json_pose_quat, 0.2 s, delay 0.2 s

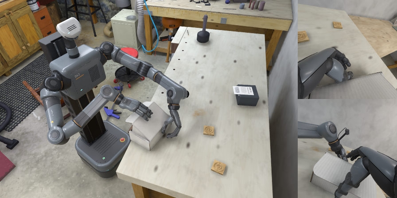R 571 -1 132, 34 30 -89, 93 4 37, 96, tips 17 -18 120, 29 102 125, 6 103 125, -18 102 121. L 723 8 55, -25 -76 -60, -90 -4 43, 17, tips 18 -32 123, 25 -65 125, 6 -65 125, -14 -65 121. Base. Camera 1124 -549 984, -48 53 -70, 78 62 -6
{"right": {"position": [0.571, -0.001, 0.132], "rotation": [0.027, 0.654, 0.720, 0.232], "gripper": 0.096, "thumb": [0.017, -0.018, 0.120], "index": [0.029, 0.102, 0.125], "middle": [0.006, 0.103, 0.125], "ring": [-0.018, 0.102, 0.121]}, "left": {"position": [0.723, 0.008, 0.055], "rotation": [0.419, 0.705, -0.553, 0.148], "gripper": 0.017, "thumb": [0.018, -0.032, 0.123], "index": [0.025, -0.065, 0.125], "middle": [0.006, -0.065, 0.125], "ring": [-0.014, -0.065, 0.121]}, "base": [0.000, 0.000, 0.000]}

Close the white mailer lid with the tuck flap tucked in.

{"right": {"position": [0.603, -0.001, 0.117], "rotation": [0.052, 0.659, 0.718, 0.218], "gripper": 0.072, "thumb": [0.017, 0.012, 0.127], "index": [0.028, 0.090, 0.128], "middle": [0.006, 0.098, 0.126], "ring": [-0.018, 0.099, 0.121]}, "left": {"position": [0.723, 0.007, 0.054], "rotation": [0.419, 0.705, -0.553, 0.149], "gripper": 0.023, "thumb": [0.016, -0.025, 0.124]}, "base": [0.000, 0.000, 0.001]}
